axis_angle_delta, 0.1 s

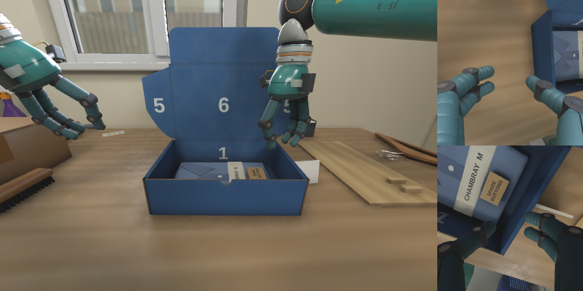R 544 -136 879, 0 0 -100, 48 -88 0, 36, tips 0 -27 146, 12 26 147, -12 26 147. L 525 264 915, 35 -29 -89, -15 -96 25, 41, tips 0 29 146, 12 -28 146, -12 -28 147. Base. Head 0 22. Camera 196 0 1007, 93 0 -38, 0 -100 0

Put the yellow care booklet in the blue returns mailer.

right position: 0.0 -2.1 -0.3; rotation: 0.00 0.00 -1.00 25.5; gripper: 3.6; thumb: 0.0 0.0 0.0; index: 0.0 0.0 0.0; middle: 0.0 0.0 0.0
left position: 0.0 0.0 -0.1; rotation: 0.34 0.94 0.01 0.1; thumb: 0.0 0.0 0.0; index: 0.0 0.0 0.0; middle: 0.0 0.0 0.0
base: 0.0 0.0 0.0
